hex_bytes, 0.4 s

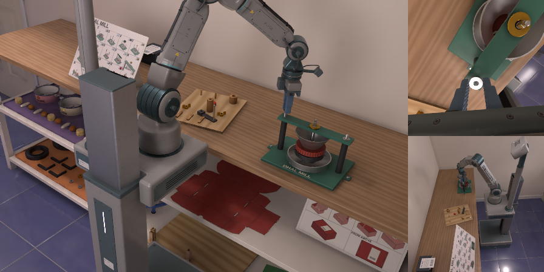R 322 744 1385, 0 100 0, 5 0 -100, 23. Base. Camera 929, 2 53 85, 100 -4 0

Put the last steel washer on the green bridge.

7E181985E800800800CC4800800800
